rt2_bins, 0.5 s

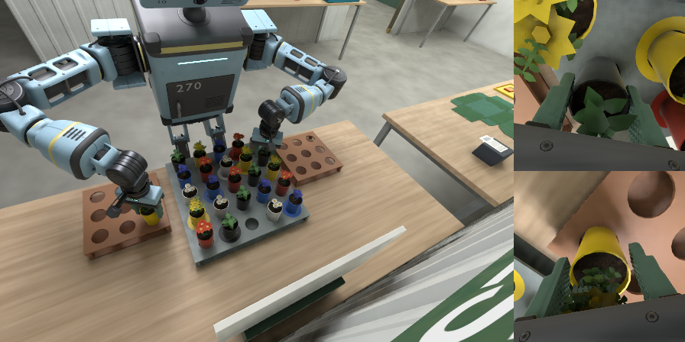R 473 -300 43, 0 0 -100, -56 -83 0, 59. L 383 155 43, -1 1 -100, -56 -83 0, 50. Base. Camera 923 -218 708, -55 35 -76, 44 89 10

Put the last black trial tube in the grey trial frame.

0 128 128 128 128 128 128 133 128 128 127 128 128 128 100 128 128 128
